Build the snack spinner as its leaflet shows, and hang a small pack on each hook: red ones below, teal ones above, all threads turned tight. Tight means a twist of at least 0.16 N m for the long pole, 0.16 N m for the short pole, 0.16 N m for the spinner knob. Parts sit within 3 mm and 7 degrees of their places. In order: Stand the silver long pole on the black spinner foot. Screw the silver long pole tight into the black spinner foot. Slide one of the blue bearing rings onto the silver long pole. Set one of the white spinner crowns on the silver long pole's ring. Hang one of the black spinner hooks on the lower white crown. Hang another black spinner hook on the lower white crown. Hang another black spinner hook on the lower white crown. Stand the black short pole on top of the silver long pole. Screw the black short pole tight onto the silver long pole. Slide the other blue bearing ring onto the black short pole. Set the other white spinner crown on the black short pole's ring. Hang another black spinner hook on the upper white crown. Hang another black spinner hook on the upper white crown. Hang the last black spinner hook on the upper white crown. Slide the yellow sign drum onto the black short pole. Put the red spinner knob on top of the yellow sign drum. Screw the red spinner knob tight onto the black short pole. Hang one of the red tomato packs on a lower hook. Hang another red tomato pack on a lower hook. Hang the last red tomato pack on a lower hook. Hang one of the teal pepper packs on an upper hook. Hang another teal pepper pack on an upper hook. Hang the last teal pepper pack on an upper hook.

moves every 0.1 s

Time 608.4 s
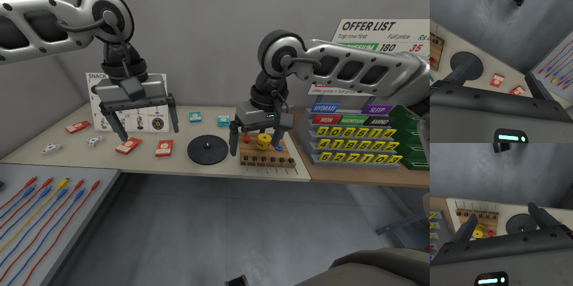C542 R523568317500600500404500473110e593524306 L457556318500600500404500473110e401510274 E484543

hold
R502499504500502500500
R505497511500505500500
R511493522500509500500
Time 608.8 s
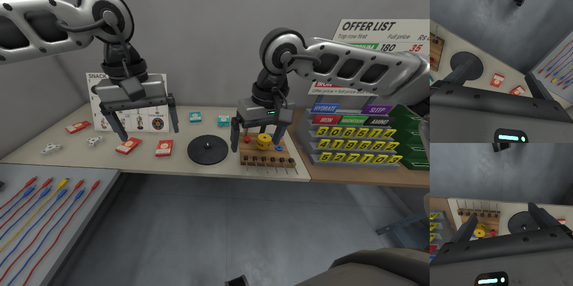C542 R524567320500600500402500478110e593524305 L457556318500600500404500473110e401510274 E484543

R517489535500514500500
R521486544500518500500
R523485548500520500500
R522485548500521500500
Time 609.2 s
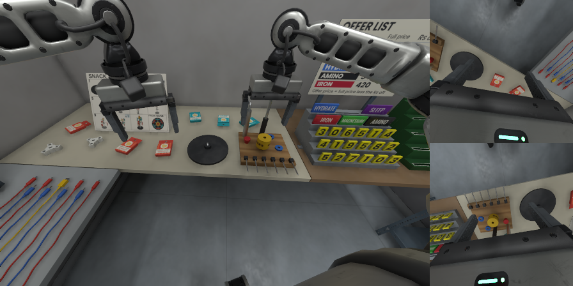C542 R534561340500600499400500506110e594523304 L457556318500600500404500473110e401510274 E484543

R521486546501520499500
R517489537501515499500
R512493524501510500500
R506496513501505500500
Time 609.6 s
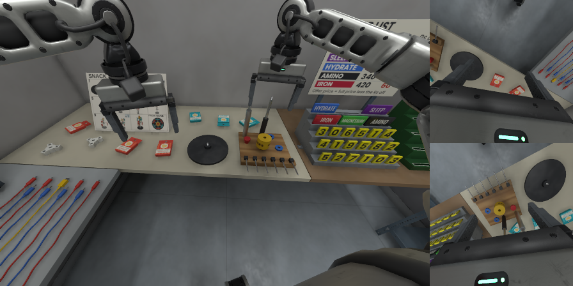C542 R540556354499600500404500527110e591522306 L457556318500600500404500473110e401510274 E484543

hold
hold
hold
B504500504
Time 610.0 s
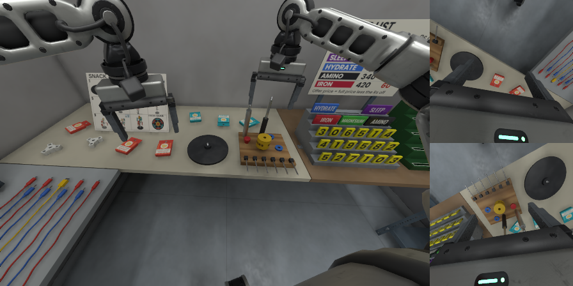C542 R540556354500600500404500527110e591521307 L457556318500600500404500473110e401510274 E484543

B515500515
B529501530
B542502543
R497501503 B551502552
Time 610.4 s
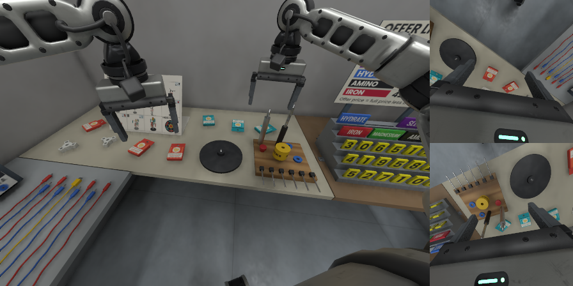C542 R540556354500600500404500527110e593521302 L457556318500600500404500473110e403510274 E484543

L498501500 B557503558
B558503560
B555503557
R500500499 B549502551
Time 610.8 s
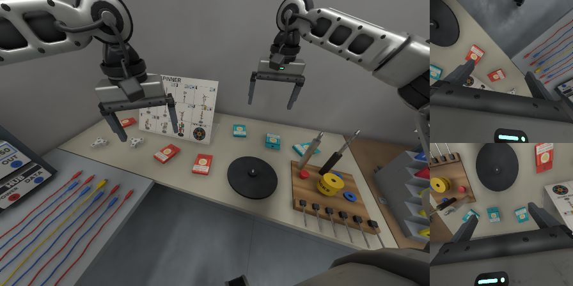C542 R540556354500600500404500527110e593521302 L457557318500600500404500473110e402510273 E484543

L501499499 B539502541
B526501528
R501499498 B512501513
R503499497 L502498498 B508500495
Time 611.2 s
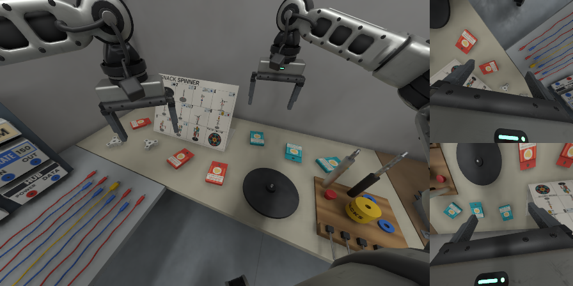C542 R540556354500600500404500527110e591521307 L457557318500600500404500473110e401510274 E484543

B516499476
R502501501500501500500 B530499460
L501502504 B538499452
B538499454
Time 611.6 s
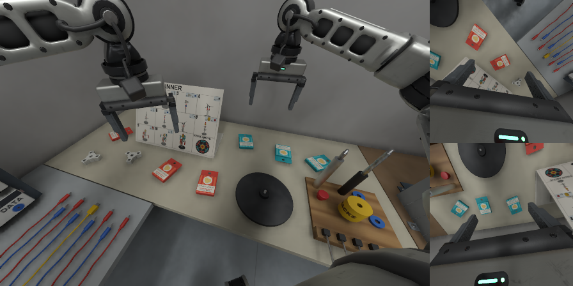C542 R541556354500600500404500528110e590521306 L458557318500600500404500473110e401510270 E484543

B529499465
B514499482
R499498499 L499499498
R499498498 L499499497 B499500500
